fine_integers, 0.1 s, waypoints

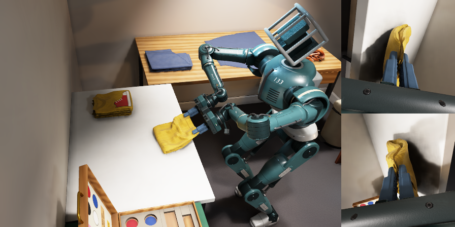R 516 -57 80, 89 10 -46, -45 -5 -89, 5. L 506 70 72, 88 9 -47, 47 4 88, 6. Base. Camera 920 1138 1100, -20 -75 -63, -97 23 4
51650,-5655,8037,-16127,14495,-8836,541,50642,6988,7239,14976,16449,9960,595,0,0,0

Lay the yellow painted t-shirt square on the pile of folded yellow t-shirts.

52534,-5476,9454,-16397,14746,-8615,267,51559,7259,8711,15516,17068,9332,401,7,11,0
